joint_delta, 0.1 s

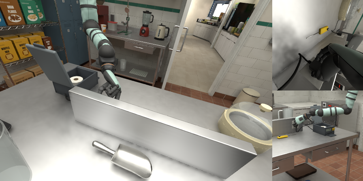R joints 40 5 84 15 -34 -84, 367 -434 92, -14 -85 -50, 96 1 -28, 31, tips 14 21 124, 23 69 125, 5 65 125, -12 43 56, -28 40 50. Torso joints 589. Base. Camera 582 -765 441, -20 80 -57, 94 33 12

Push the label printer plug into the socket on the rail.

R492499502517498494499t500499500i500501500m500501500r500500500l500500500
